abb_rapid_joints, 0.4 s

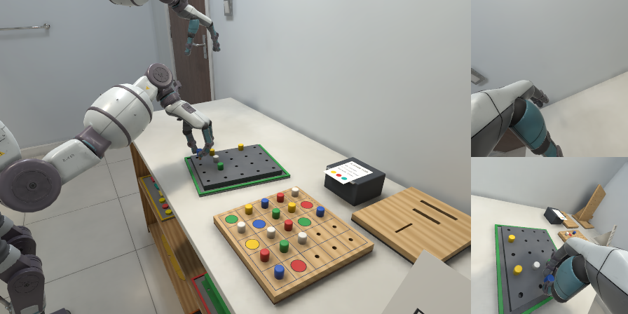R joints 25 18 -15 105 -16 -105 73, 629 -316 82, 1 1 -100, 41 -91 0, 10, tips 22 43 153, 34 73 154, 9 74 154. L joints 102 22 -95 76 59 -65 63, 879 -3 341, 0 0 -100, -100 0 0, 119, tips 22 14 152, 30 -130 154, 6 -130 154. Torso joints 549. Camera 174 -1078 512, 55 69 -47, 77 -64 -3
T_ROB_R: MoveAbsJ [24.8,17.8,-14.6,105.2,-16.1,-105.2,73.1], vmax, fine, tool0;
T_ROB_R: g_MoveTo 9.7;
T_ROB_R: Set_thumb [21.7,43.5,152.6];
T_ROB_R: Set_index [33.7,73.1,154.1];
T_ROB_R: Set_middle [9.0,74.0,154.3];
T_ROB_L: MoveAbsJ [101.7,21.8,-95.2,76.4,58.8,-65.4,63.2], vmax, fine, tool0;
T_ROB_L: g_MoveTo 119.0;
T_ROB_L: Set_thumb [21.5,13.5,151.9];
T_ROB_L: Set_index [29.9,-129.7,153.6];
T_ROB_L: Set_middle [5.8,-130.2,154.5];
Set_torso [548.7];

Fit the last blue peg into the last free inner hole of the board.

T_ROB_R: MoveAbsJ [25.9,22.3,-8.8,105.7,-11.5,-106.1,69.6], vmax, fine, tool0;
T_ROB_R: g_MoveTo 0.0;
T_ROB_R: Set_thumb [21.9,53.1,149.6];
T_ROB_R: Set_index [32.7,68.5,152.5];
T_ROB_R: Set_middle [8.7,68.1,152.0];
